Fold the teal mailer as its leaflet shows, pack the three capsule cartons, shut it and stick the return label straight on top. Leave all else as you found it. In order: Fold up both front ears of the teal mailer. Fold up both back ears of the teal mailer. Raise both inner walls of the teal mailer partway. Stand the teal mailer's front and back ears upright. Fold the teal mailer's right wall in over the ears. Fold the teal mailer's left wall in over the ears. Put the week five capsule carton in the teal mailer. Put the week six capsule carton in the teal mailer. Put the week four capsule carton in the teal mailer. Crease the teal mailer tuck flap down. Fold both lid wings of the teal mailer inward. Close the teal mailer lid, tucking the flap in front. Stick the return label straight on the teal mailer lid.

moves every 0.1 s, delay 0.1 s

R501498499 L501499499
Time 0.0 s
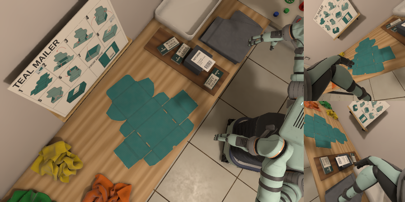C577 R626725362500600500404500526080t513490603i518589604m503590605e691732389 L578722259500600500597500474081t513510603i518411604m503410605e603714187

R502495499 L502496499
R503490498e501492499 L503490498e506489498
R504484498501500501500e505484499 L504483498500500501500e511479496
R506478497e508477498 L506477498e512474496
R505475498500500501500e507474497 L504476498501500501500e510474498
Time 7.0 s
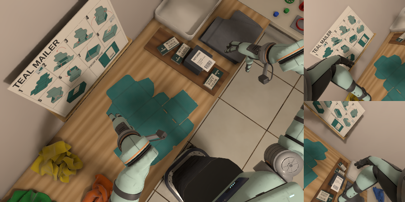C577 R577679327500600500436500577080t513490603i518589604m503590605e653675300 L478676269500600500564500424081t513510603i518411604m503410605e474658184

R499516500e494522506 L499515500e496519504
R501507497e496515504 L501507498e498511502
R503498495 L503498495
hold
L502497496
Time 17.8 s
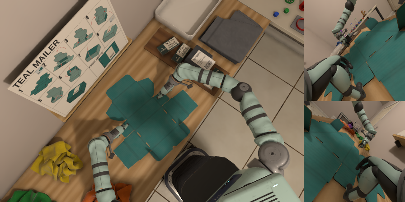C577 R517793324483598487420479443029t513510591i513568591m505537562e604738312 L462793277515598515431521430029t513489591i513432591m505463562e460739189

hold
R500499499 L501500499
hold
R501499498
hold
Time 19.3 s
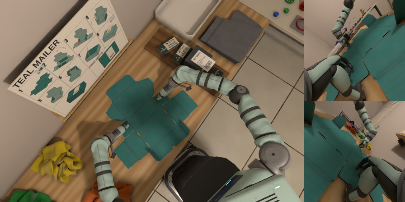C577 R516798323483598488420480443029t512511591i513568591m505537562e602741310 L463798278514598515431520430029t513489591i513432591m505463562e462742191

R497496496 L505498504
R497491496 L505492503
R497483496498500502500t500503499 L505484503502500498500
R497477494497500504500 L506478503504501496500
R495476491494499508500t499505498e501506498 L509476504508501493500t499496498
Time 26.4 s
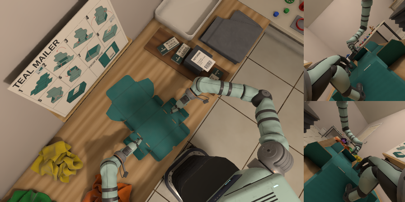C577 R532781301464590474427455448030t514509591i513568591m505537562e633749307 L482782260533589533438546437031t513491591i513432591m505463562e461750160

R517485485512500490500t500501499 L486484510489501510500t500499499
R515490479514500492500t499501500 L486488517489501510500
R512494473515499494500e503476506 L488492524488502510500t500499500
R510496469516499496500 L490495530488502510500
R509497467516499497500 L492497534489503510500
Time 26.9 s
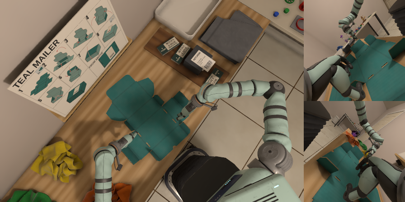C577 R541775290482598501421486440029t513511591i513568591m505537562e638731312 L473775268513599510429516431029t513489591i513432591m505463562e457735180

R508498469515499498500 L494497533490503509500
R505498481509499499500 L497497520493501506500
hold
hold
hold
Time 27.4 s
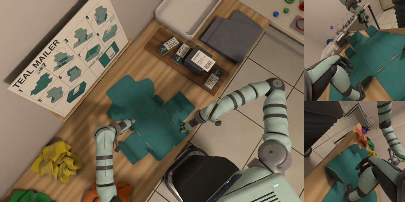C577 R543774281484597518422499438029t513511591i513568591m505537562e636729313 L470774279503600496426500432029t513489591i513432591m505463562e460730195

hold
hold
Lt500500501i500499502
Lt501503506i500495508m500499510
R501499499501500500500 Lt502510512i502487513m499492527
Lt499517512i503484511m498468540
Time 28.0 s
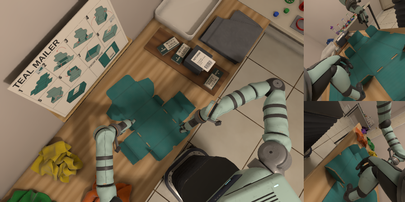C577 R543774281484597518422499438029t513511591i513568591m505537562e636729313 L470774279503600497426500432031t513490592i513430594m505463564e460730194

Lt500518507i504487505m499450532
Lt500511501i503495501m499455516
Lt500505499i502497499m500477502
Lm500490499
hold
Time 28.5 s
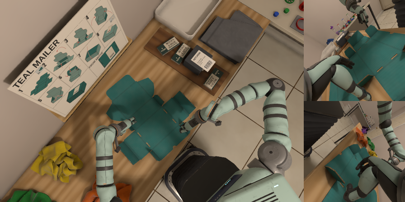C577 R543774281484597518422499438029t513511591i513568591m505537562e636729313 L470774279503600497426500432081t514510604i517413605m503414605e460730194

L500498499
Rt501499503i500502505m500500504
Rt502494509i501509511m499501517
Rt501486512i502516512m498519535
Rt499482509i503515508m498546538
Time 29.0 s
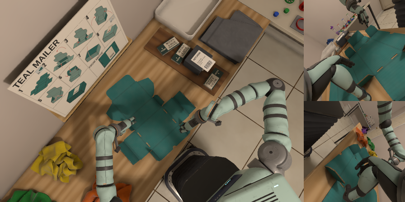C577 R543774281484597518422499438035t514507597i513574600m505536573e636729313 L470774279503600497426500432081t513510603i517414605m503411605e460730194

Rt500486504i504511502m499546525
Rt500492501m500535509
Rt500497500m500517500
Rt499498500
Rm500504499
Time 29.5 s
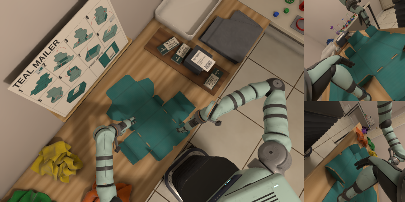C577 R543774281484597518422499438080t513490603i517589604m503587606e636729313 L470774279503600497426500432081t513510603i517414605m503411605e460730194

hold
hold
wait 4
R500503499t500504501i500491501m500495500 L501503499t500492501i500503500m500505500
R501508499t500505501m500494500 L501508499t500491501i500503500
R501510499t500506501i500492501m500494500 L501510499i500502500m500506500
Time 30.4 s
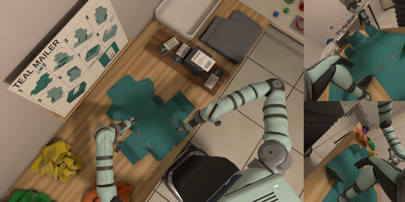C577 R543776281484597518422499438080t513491604i517584605m503587605e636730313 L470776279503600497426500432079t513506604i517417606m503413605e460731194

R501510499t500507500i500494500m500494500 L502510499t499495500m500506500
R501509499t500506500i500494500m500494500 L502509499t499495500m500506500
R501509499t500505500i500495500m500494500 L501509499t500494500m500506500e502503503
R501510499t500506500i500494500m500494500 L501510499t500494500i501492498m500505500
R500509499t500506500i500494500m500495500 L501509499t500495500m500505500
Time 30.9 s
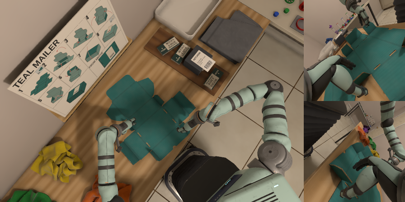C577 R544782281484597518422499438063t513500604i517574605m503578605e636734312 L471782279503600497426500432063t513497604i517420607m503422605e461734195

R500505499t500506500i500495500m500495500 L501505499t500495500m500505500
Rt500506500i500495500m500495500 Lt500495500m500505500
Rt500505500i500495500m500495500 Lt500495500m500505500
Rt500505500i500495500m500495500 Lt500496500m500505500
Rt500505500i500495500m500495500 Lt500496500m500505500
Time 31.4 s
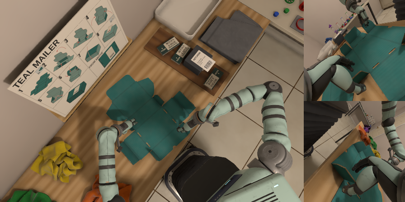C577 R544784281484597518422499438045t513509604i517565605m503570605e636736312 L471784279503600497426500432056t513489604i518413605m503430605e461735195

Rt500505500i500495500m500495500 Lt500497500m500505500
Rt500504500i500495500m500495500 Lt500497500m500505500
Rt500504500i500496500m500495500 Lt500497500m500505500
Rt500504500i500496500m500495500 Lm500505500
Rt500504500i500496500m500495500 Lt500497500m500505500
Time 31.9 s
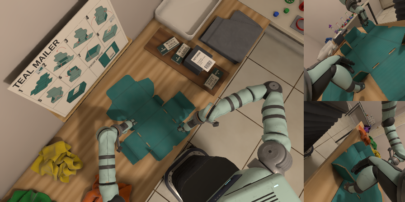C577 R544784281484597518422499438032t513515604i517559605m503562605e636736312 L471784279503600497426500432048t513485604i518413605m503437605e461735195

Rt500504500i500496500m500495500 Lm500505500
Rt500504500i500496500m500496500 Lt500497500m500505500
Rt500504500i500496500m500495500 Lm500505500
Rt500504500i500495500m500495500 Lt500497500m500505500
Rt500504500i500495500m500495500 Lt500497500m500505500
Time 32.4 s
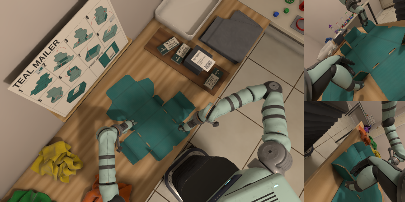C577 R544784281484597518422499438021t513520604i517553605m504556605e636736312 L471784279503600497426500432041t513482604i518413605m504444605e461735195

Rt500504500i500495500m500495500 Lm500505500
Rt500504500i500495500m500495500 Lt500497500m500505500
Rt499505500i500495500m500495500 Lt500497500m500505500
Rt499505500i500495500m500495500 Lt500497500m500505500
Rt500505500i500495500m500495500 Lt500497500m500505500
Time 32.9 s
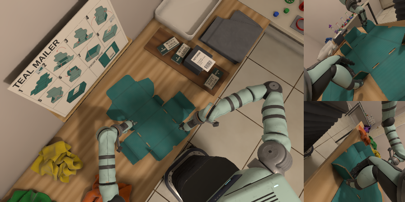C577 R544784281484597518422499438008t513526605i517546606m504548605e636736312 L471784279503600497426500432034t513478605i518413605m504452605e461735195

Rt500505500m500495500 Lt500497500m500505500
Rt500505500m500496500 Lt500497500m500505500
Rt501507498i500494498m500499499 Lt500497500m500503500
Rt502519492i499486494m500496497 Lt500497500
Rt504529485i498479489m501492495 Lt500497500
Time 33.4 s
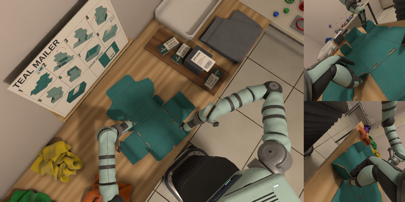C577 R544784281484597518422499438000t513530605i518543606m504544605e636736312 L471784279503600497426500432027t513474605i518413605m504458606e461735195

Rt504530483i498478487m501491494 Lt500496500
Rt504530484i498477487m500490495 Lt500495498i500504501m500503498
Lt501483493i499513503m500508496
Rt504530483 Lt503473487i499521503m501512493
Rt504531483i497478488 Lt503472486i499521502m502513492
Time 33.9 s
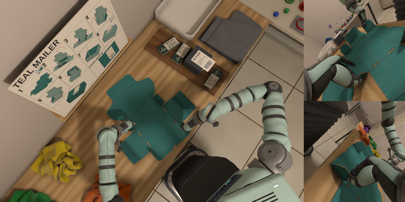C577 R543784281484597518422499438000t513532604i518541605m507542604e636736312 L471784279503600497426500432017t513470603i517424608m502456606e461735195

Li500515500m502515491
Lt504477488m502518490
Li500503500
L499500498t502479489
hold
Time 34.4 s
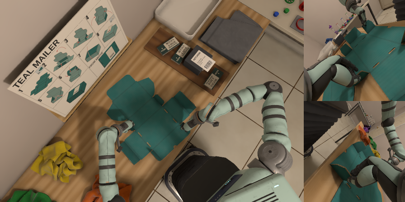C577 R544784281484597518422499438000t513532604i518541605m507542604e636736312 L471784279503600498426501433007t514466603i517439608m504454607e461735195

hold
Lm501520489
hold
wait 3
L500499499500500500500
Rt505531482m497490494
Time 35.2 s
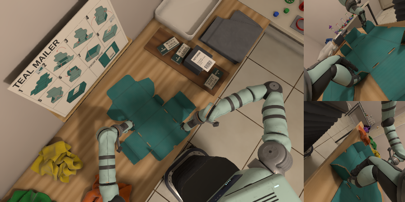C577 R544784281484597518422499438000t513532604i518541605m507542604e636736312 L471784279503600498426501433007t513466603i517439608m503454607e461735195

Lt503480490m502520488
hold
R501499499 Lt501488495m501513493
Lt500498499m500502499
Lt499501500i500499500m499499500
Lt499501500i500498500m499498500
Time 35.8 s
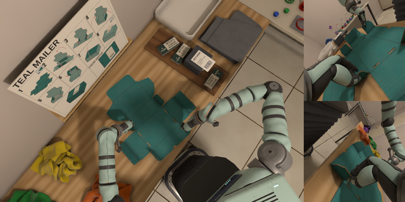C577 R544784281484597518422499438000t513532604i518541605m507542604e636736312 L471784279503600498426501433008t514468603i517439608m504454607e461735195

Lt499501500i500497500m499498500
Lt500502499i500497499m500497500
Lt500508500i500497498m500490499
Lt500515501i500496498m500487499
Li500498498m500487499
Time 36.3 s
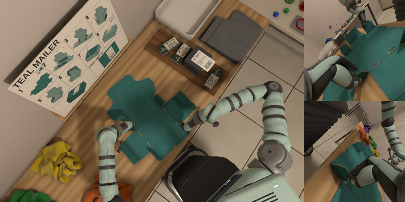C577 R544784281484597518422499438000t514532604i518541605m507542604e636736312 L471784279503600498426501433019t513473603i517436607m503447606e461735195

Lt500508501i500501499
Lm501497500
Rt506531482i497479488 Li501502500
hold
Li500501500
Li500501500
Rm497489493
hold
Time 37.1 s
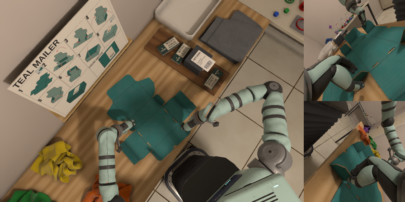C577 R544784281484597518422499438000t514532604i518541605m507542604e636736312 L471784279503600498426501433034t513483604i518437606m504438606e461735195

Lt500496500i500505500m500505500
Rm499491495 Lt500495500i500506500m500506500
Li500506500m500506500
Rt506531483m499492496 Lt500496500i500506500m500506500
Rm500494497 Lt500496500i500506500m500506500
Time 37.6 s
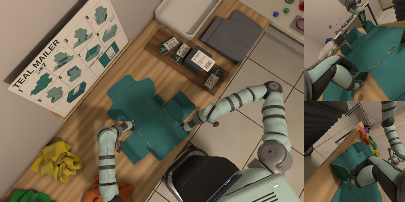C577 R544784281484597518422499438000t514532604i518541605m503542604e636736312 L471784279503600498426501433023t513479604i518443606m504443606e461735195

Rm501495498 Li500506500m500506500
Lt500496500i500506499m500506499
Lt500496500i500506499m500506499
Lt500496500i500506500m500506500
Rm501493497 Lt500496500
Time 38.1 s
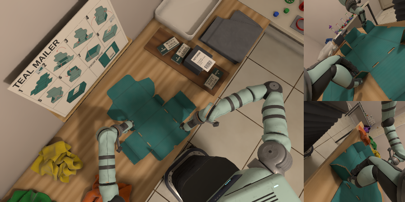C577 R544784281484597518422499438000t514532604i518542605m503543605e636735312 L471784279503600498426501433010t513474604i518452605m504452605e461735195

Lt499496500i500504500m500505500
Lt499495500i500504500
Lt500497499i500503499m500502499
Lt502485495i499510496m500505497
Lt503474487i498516491m500509494
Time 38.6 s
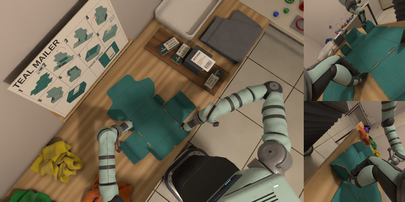C577 R544784281484597518422499438000t514532604i518542605m504542605e636735312 L471784279503600498426501433002t513471605i518457606m504456606e461735195

Lt504469483i498519488m500511493
Li498519489
Lm500512494
Li498519490
Rt505530483m500493496
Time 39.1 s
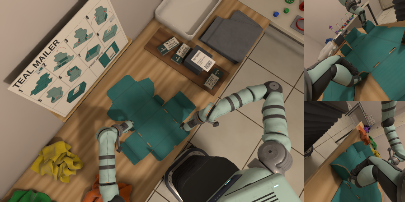C577 R544784281484597518422499438000t514532604i518542605m504542605e636736312 L471784279503600498426501433000t514468604i518458604m507457605e461735195

hold
R499499500498500498500 L501499498501500502500
R496498502494500494500 L502500496504499507500
R493498503490500491500 L504501494508499510500
R491498503489500489500 L507500494511499511500
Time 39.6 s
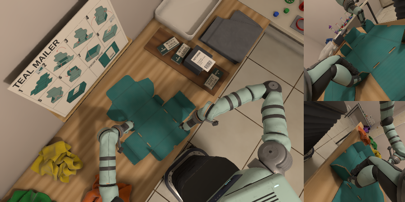C577 R543784281488598514422499438000t513532604i518542605m502542604e634735312 L472784279499600501426500432000t513468604i518458605m506457605e460735192

R491498504489500489500 L509500494511500511500
R491500504489500490500 L509501494511501511500t506470483
R491500504489500490500 L509503494512501510500
R491501505489501489500 L510504495512500510500
R491502506488501489500 L511505494511500511500
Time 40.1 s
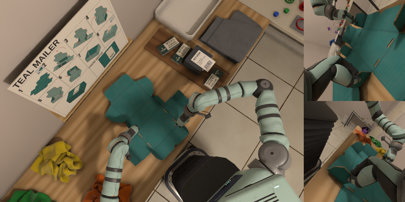C577 R539783283507599492422500437000t513532604i518541605m502543604e624733314 L475783277479595523427500432000t512469604i517459605m506458605e457737180

R491503508488500490500t504530484 L511507491511501511500
R492504509491500492500 L510507490509501508500
R495503505495501495500 L506507494505500504500t505470484i498519489m499510494
hold
hold
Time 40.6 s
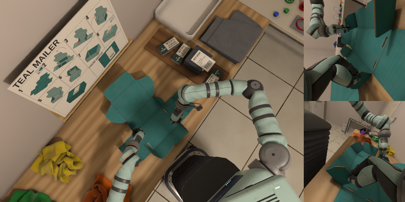C577 R535783285522594473422501438000t513533604i518541605m502543605e614734314 L479783274464584541427501432000t511468603i517459605m503458605e457742172

hold
R500503506501497501500 L504506495498498499500
R498504510502495502500 L508506491498495498500
R496505510504497503500 L509508490497497498500
R494507509505500503500t504529484i497477487m502491495 L508509490496500497500
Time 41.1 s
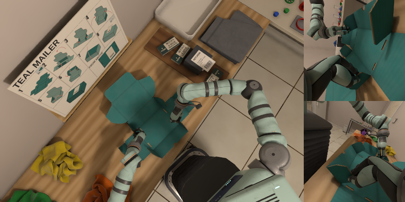C577 R535784288522594475424500435000t513533603i518542605m502543605e613735314 L480783272463585539429501430000t510469603i517459604m501458605e458742171

R494509508505502504500 L506512490496501496500
R494511506505503505500 L504514490496502496500
R495513505506504504500 L501515491495503496500
R496515504506504504500 L499516493495503496500m503513492
R498516503505503504500t504528485m502489494 L499518495495503497500
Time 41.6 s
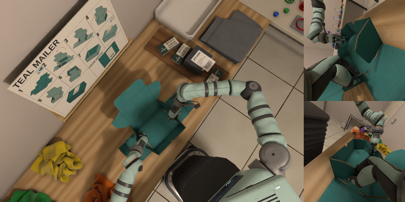C577 R531787292514597483422500438000t513533603i518542605m502544606e613736313 L484787267469588535427501432000t509468603i518460604m501457605e457742168

R499516502505502504500 L500519497495502497500
R501512500 L499513500497501498500m501513493
hold
R502504499 L499503500
hold
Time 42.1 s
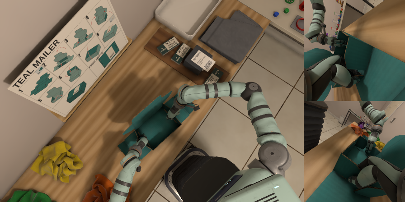C577 R530792293509599488420500440000t512533603i518542605m503544606e615739313 L484793265474591532424501435000t508468603i517461604m502456605e458743168

L499503500500499500500t510470484i498516491m502515492
R502504500501498500500 L499504499504498504500
R501504502501496500500 L501504498508496509500
R501504501 L506504502510497510500
L511504507511498510500
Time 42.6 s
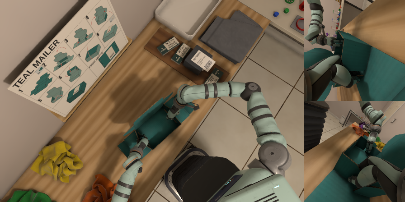C577 R529792293509599489421500438000t512533604i518542605m503543606e614739312 L484793265467586538425501434000t509468603i518461604m504456606e459746165

L511503509511499510500
L510503509511500510500t509470484i498517490m500512493
L506503506507500507500
hold
Li498519489m500509494
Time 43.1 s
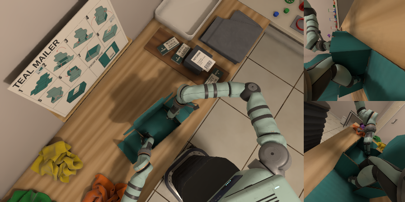C577 R529792293509599489422500438000t512533604i518542605m503543605e614739312 L489793269454572552426501433000t512469604i518459605m504459605e465757164

hold
Rt504525488i497480489m501493496
Rt503520491i498486493m501492493
Rt502503500i500507502m501488483
Rt500480503i498530503m501489470
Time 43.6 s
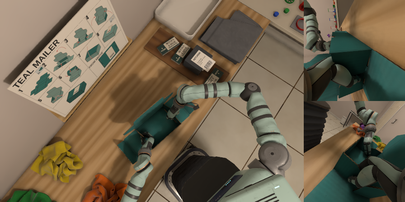C577 R529792293509599489422500438000t512533604i518542605m504543605e614739312 L489793269454572552426501433000t512468604i517459605m502459605e465757164

Rt499463501i496544500m500494463 Lt506470484m502510494
Rt499464498i497537497m501499472
R500499500500500500500t500475496i496519496m500502486
Rt501487497i497511497 Lm500509495
Rm500501496
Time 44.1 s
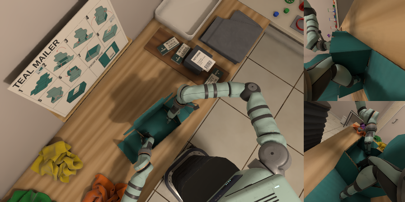C577 R530793294509599489422500438051t512495605i515582606m505536566e614740312 L489793269454572552426501433000t512468604i517459605m505459605e465757164

hold
Lm503510493
R501493499t500508501i500494500
R501481499t500512497i500488494 L499506501
R501472500t500512494i500488492
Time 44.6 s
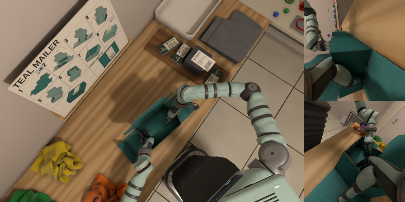C577 R530792293509599489422500438058t513491604i513586605m505537562e614739312 L489793269454572552426501433000t511468604i517459605m502459605e465757164

R500469500501500501500t500512488i500489487 L498506500t505470484m502509495
R499470504502500502500t500510489i500495493
R499471510504500503500t500506499i500495499
R505477516505500504500t499500498i499500498
R515485520504500504500t500502498i500499499
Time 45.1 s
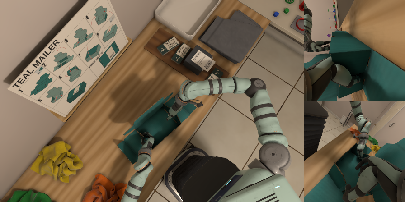C577 R530775297505600494422500438031t513509594i513569595m505537562e618729315 L489793269455573552426501433000t511468603i517459605m502459605e465757164

R524493523503500504500t500509496i501492497m500500498
R526498524502499504500t500499499i500500499m500500501
R526503524500499503500t500501499i500498499m500499500
R526506523498499503500t500497499i500503499m500500501
R525508524498499503500
